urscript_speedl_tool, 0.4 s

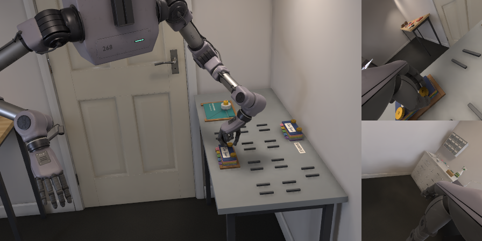R -420 681 949, 0 100 0, 53 0 -85, 96, tips 15 -12 123, 26 105 124, 5 106 125, -16 106 122, -40 102 103. L 148 859 1470, 0 100 0, 100 0 -6, 24, tips 16 -27 124, 22 -66 126, 5 -66 125, -12 -43 56, -28 -40 51. Base. Camera 1709, -4 45 89, 100 8 0

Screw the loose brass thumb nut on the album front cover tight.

speedl(in_tool([0.000, 0.000, 0.000, 0.00, 0.00, 0.00]), a=5) # right
rq_move(0) # right
set_thumb([0.000, 0.000, 0.000]) # right
set_index([0.000, 0.000, 0.000]) # right
set_middle([0.000, 0.000, 0.000]) # right
set_ring([0.000, 0.000, 0.000]) # right
set_little([0.000, 0.000, 0.000]) # right
speedl(in_tool([0.001, 0.000, -0.010, 0.00, 0.00, -0.36]), a=5) # left
rq_move(171) # left
set_thumb([0.000, 0.000, 0.000]) # left
set_index([0.001, -0.004, 0.000]) # left
set_middle([0.000, -0.003, 0.000]) # left
set_ring([0.000, 0.004, 0.018]) # left
set_little([0.000, 0.004, 0.014]) # left
set_base([0.000, 0.000, 0.000])
